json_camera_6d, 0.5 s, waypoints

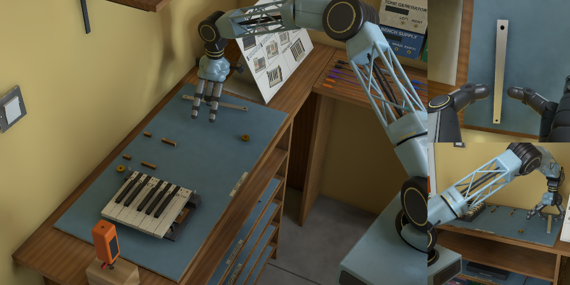R 3 -153 1950, 0 74 67, -31 64 -71, 29, tips 0 -28 158, 30 124 157, 0 25 160, -30 125 156. Camera 1223, 0 -75 -67
{"arm": {"position": [0.003, -0.153, 1.950], "rotation": [0.952, 0.206, -0.226, -0.305, 0.637, -0.708], "gripper": 0.029, "thumb": [0.000, -0.028, 0.158], "index": [0.030, 0.124, 0.157], "middle": [0.000, 0.025, 0.160], "ring": [-0.030, 0.125, 0.156]}}

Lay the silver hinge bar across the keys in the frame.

{"arm": {"position": [0.003, -0.134, 1.968], "rotation": [0.952, 0.206, -0.225, -0.305, 0.637, -0.708], "gripper": 0.029, "thumb": [0.000, -0.027, 0.158], "index": [0.030, 0.124, 0.158], "middle": [0.000, 0.025, 0.160], "ring": [-0.030, 0.125, 0.157]}}
